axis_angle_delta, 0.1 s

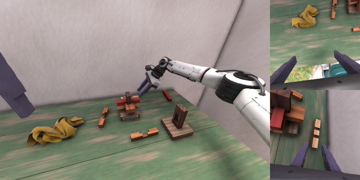R 687 -195 68, 30 47 -83, 95 -9 29, 44. L 340 220 283, 0 0 -100, 0 -100 0, 128. Base. Camera 158 -23 402, 84 -22 -49, -25 -97 0

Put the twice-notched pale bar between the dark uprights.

right position: 0.2 0.4 -0.6
base: 0.0 0.0 0.0
